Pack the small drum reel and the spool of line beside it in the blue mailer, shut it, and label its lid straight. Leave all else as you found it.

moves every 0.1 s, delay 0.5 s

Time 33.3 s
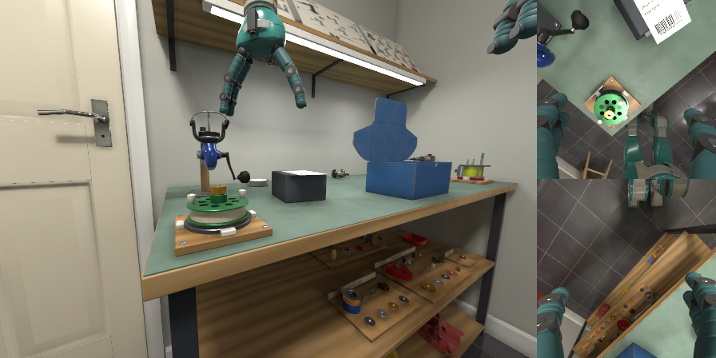C507 R569475286500600500406500533126t500425646i512574647m488574647e623432236 L496478338499600500594501466126t500575645i512426647m488426647e426433318 E520507

hold
R500498500e501502503 L500497500
R500492500e503504507 L500491500e501504505
R500484499e502501509 L500484499e502504508
R500478500501500499500e501496509 L500479500500500500500e503498506
R500473500e500493509 L500472499501500500500e504492504
R500474499e499489507 L500473499e503488502
R500476499e499486504 L500476500e502485500
R499477500e498485503 L500478500500500500500e502484499
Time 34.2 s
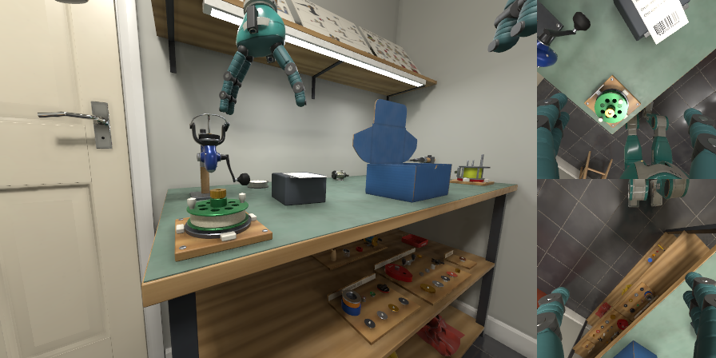C507 R569474286500600500406500533126t500425646i512574647m488574647e623436238 L496477337499600500594501466126t500575645i512426647m488426647e426437319 E520507

R500479500e498485502 L499479500e501484498
R500478500e498485502 L500478500e502484498
R500477500e497484501 L500478500e503483497
R500481500e497487501 L500482500e502485497
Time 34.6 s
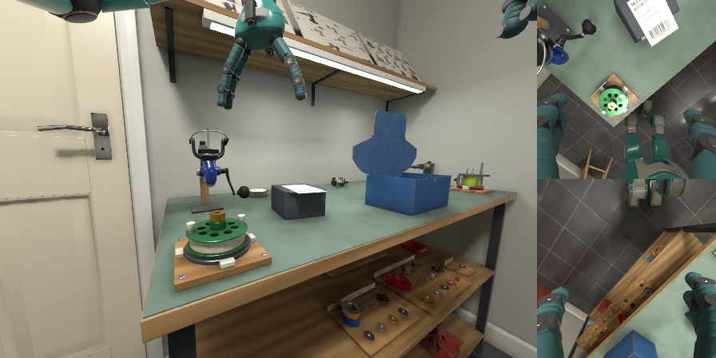C507 R569473284501600501406500533126t500425646i512574647m488574647e622443239 L495475336500600501594501466126t500575645i512426647m488426647e427443319 E520507

R500485501e498491502 L500485500e502487498
R500489501e498491500 L501489501e502488496
R501497502499500500500e498498501 L501498502499500500500e502496498
R500502502e499505503 L500504501e501503501
